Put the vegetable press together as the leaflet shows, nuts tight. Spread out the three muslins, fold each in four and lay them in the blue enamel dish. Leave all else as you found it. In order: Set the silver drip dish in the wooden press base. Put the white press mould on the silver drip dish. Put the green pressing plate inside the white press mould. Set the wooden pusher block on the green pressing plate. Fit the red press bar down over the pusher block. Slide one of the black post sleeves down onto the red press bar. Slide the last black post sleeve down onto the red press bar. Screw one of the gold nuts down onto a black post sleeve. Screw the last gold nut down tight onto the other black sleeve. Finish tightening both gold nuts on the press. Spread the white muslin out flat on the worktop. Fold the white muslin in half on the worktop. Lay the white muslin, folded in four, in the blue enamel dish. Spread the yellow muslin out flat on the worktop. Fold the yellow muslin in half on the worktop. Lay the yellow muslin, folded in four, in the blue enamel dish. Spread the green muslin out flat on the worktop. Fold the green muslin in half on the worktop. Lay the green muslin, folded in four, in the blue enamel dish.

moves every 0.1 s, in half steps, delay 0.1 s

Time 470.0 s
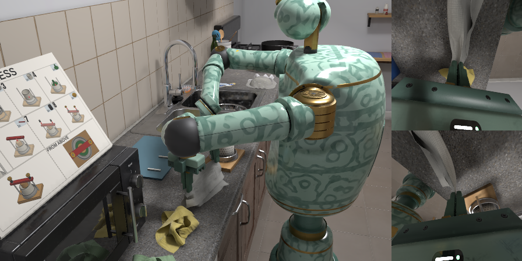C523 R513657555509599509426500567002e522576617 L488660511500600499584500445003e491582442

R518454489498492501500 L505456495
R512468491498494501500 L503468495
R507484496 L501482498
hold
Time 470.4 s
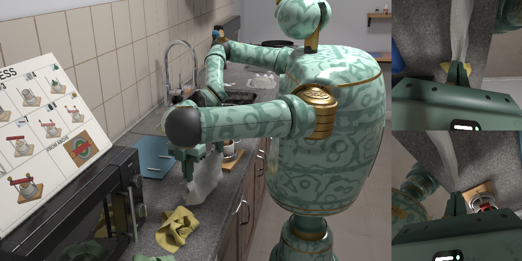C523 R516649553507599508423500564002e523571617 L489652509500600499584499445003e492578440

hold
hold
hold
hold
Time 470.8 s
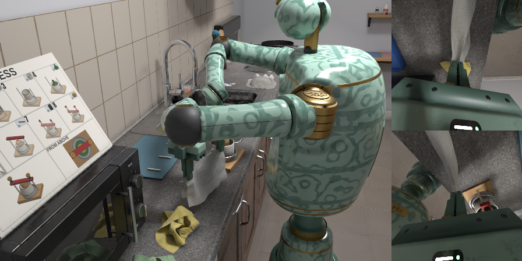C523 R516648553507599508423500564002e523570617 L489651509500600499584499445003e492577440

hold
hold
hold
hold
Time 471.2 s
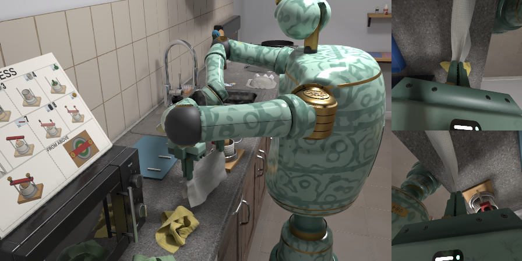C523 R516648553507599508423500564002e523570617 L489651509501600499584499445003e492577440

hold
hold
hold
hold
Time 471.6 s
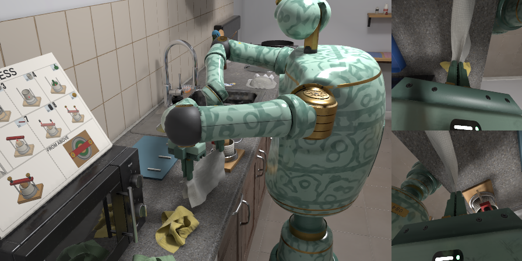C523 R516648553507599508423500564002e523570617 L489651509501600499584499445003e492577440

hold
R495504503 L496504501
R487510507502498499500 L491512504
R479516514502496499500 L484520510502502499500
